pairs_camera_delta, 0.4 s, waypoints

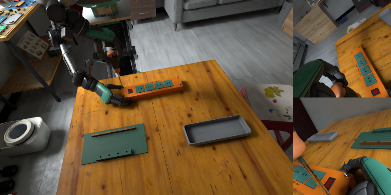R -103 -17 725, 83 6 55, 37 69 -62, 68, tips 15 6 124, 24 90 125, 7 88 125, -10 43 56, -22 42 51. L -133 -155 591, 13 61 79, -95 31 -9, 24, tips 14 -27 124, 23 -65 125, 6 -67 126, -10 -43 56, -21 -38 54. Base. Camera 1237, -10 -64 -77

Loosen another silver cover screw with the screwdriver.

R: position x=+0 y=+0 z=+0 rotation rx=+0.0 ry=+0.0 rz=-0.1 grip=-15 thumb thumb_x=+3 thumb_y=+30 thumb_z=-3 index index_x=-2 index_y=-16 index_z=+0 middle middle_x=+0 middle_y=-17 middle_z=-3 ring ring_x=+0 ring_y=-1 ring_z=+0 little little_x=+1 little_y=+0 little_z=+0 | L: position x=+10 y=-11 z=-10 rotation rx=+1.4 ry=+6.8 rz=+8.7 grip=-15 thumb thumb_x=+3 thumb_y=-27 thumb_z=-9 index index_x=-2 index_y=+12 index_z=-4 middle middle_x=-1 middle_y=+15 middle_z=-6 ring ring_x=+0 ring_y=+0 ring_z=+0 little little_x=+1 little_y=+0 little_z=+0 | base forward=+0 left=+0 turn_left=+0.0
